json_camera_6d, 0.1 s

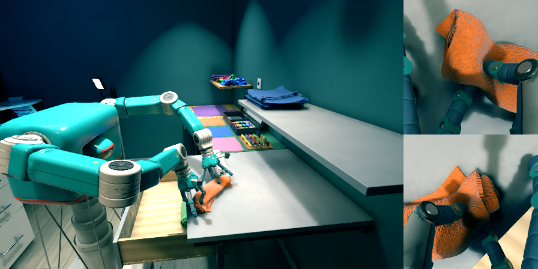R -17 267 820, 38 91 19, -92 35 17, 11, tips 0 -13 122, 75 0 122, 0 12 121, -77 0 121. L 66 216 968, 29 96 3, 38 -8 -92, 9, tips 0 25 122, 85 0 117, 0 3 121, -85 0 117. Base. Camera 1298, -3 -94 -33
{"right": {"position": [-0.017, 0.267, 0.820], "rotation": [-0.093, 0.239, -0.967, -0.921, 0.349, 0.174], "gripper": 0.011, "thumb": [0.000, -0.013, 0.122], "index": [0.075, 0.000, 0.122], "middle": [0.000, 0.012, 0.121], "ring": [-0.077, 0.000, 0.121]}, "left": {"position": [0.066, 0.216, 0.968], "rotation": [0.877, -0.279, 0.391, 0.383, -0.083, -0.920], "gripper": 0.009, "thumb": [0.000, 0.025, 0.122], "index": [0.085, 0.000, 0.117], "middle": [0.000, 0.003, 0.121], "ring": [-0.085, 0.000, 0.117]}, "base": [0.000, 0.000, 0.000]}

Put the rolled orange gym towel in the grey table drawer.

{"right": {"position": [-0.017, 0.265, 0.818], "rotation": [-0.088, 0.237, -0.967, -0.922, 0.348, 0.169], "gripper": 0.000, "thumb": [0.000, 0.014, 0.102], "index": [0.076, 0.000, 0.121], "middle": [0.000, -0.021, 0.092], "ring": [-0.076, 0.000, 0.121]}, "left": {"position": [0.066, 0.214, 0.968], "rotation": [0.876, -0.275, 0.397, 0.392, -0.075, -0.917], "gripper": 0.000, "thumb": [0.000, -0.002, 0.107], "index": [0.085, 0.000, 0.118], "middle": [0.000, 0.034, 0.086], "ring": [-0.086, 0.000, 0.117]}, "base": [0.000, 0.000, 0.000]}
